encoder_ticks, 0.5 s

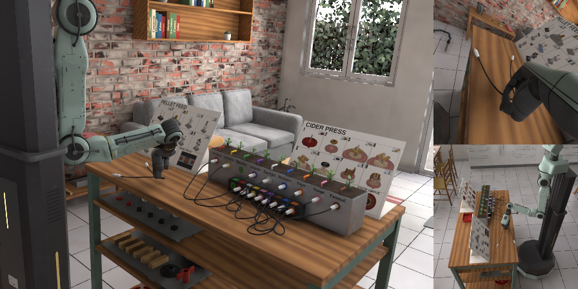R joints 29 -9 110 37 -93 -69, 416 -37 883, -4 6 -100, 69 73 1, 0, tips 22 48 130, 25 63 131, 8 54 76, -13 52 68. Torso joints 772. Base. Camera -738 -1023 1468, 82 50 -28, 54 -84 5
2378,1944,3304,2473,986,1260,0,22,48,130,25,63,131,8,54,76,-13,52,68,772,0,0,2048

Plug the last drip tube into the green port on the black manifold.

2423,1934,3259,2471,1004,1189,0,25,68,117,29,45,119,8,54,76,-13,52,68,772,0,0,2048
